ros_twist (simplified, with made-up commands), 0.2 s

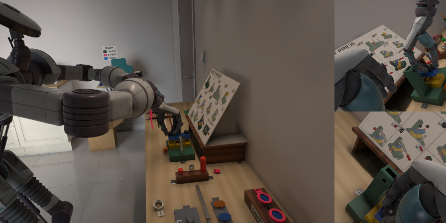R 720 -3 114, -1 0 -100, 95 33 -1, 16, tips 22 41 153, 34 77 154, 9 78 154. L 672 217 177, 36 -34 -87, -63 59 -49, 32, tips 22 -31 153, 33 -84 155, 9 -84 154. Base. Camera 624 -1092 580, 8 95 -31, 99 -10 -6

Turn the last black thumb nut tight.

right_twist: {linear: {x: 0.000, y: 0.002, z: 0.000}, angular: {x: 0.01, y: 0.00, z: -1.26}}
right_gripper: {position: 0.000}
right_thumb: {thumb_x: 0.000, thumb_y: 0.000, thumb_z: 0.000}
right_index: {index_x: 0.000, index_y: 0.000, index_z: 0.000}
right_middle: {middle_x: -0.001, middle_y: -0.006, middle_z: 0.000}
left_twist: {linear: {x: 0.000, y: 0.000, z: 0.000}, angular: {x: 0.00, y: 0.00, z: 0.00}}
left_gripper: {position: 0.033}
left_thumb: {thumb_x: 0.000, thumb_y: 0.000, thumb_z: 0.000}
left_index: {index_x: 0.000, index_y: 0.000, index_z: 0.000}
left_middle: {middle_x: 0.000, middle_y: 0.000, middle_z: 0.000}
cmd_vel: {linear: {x: 0.000, y: 0.000}, angular: {z: 0.00}}
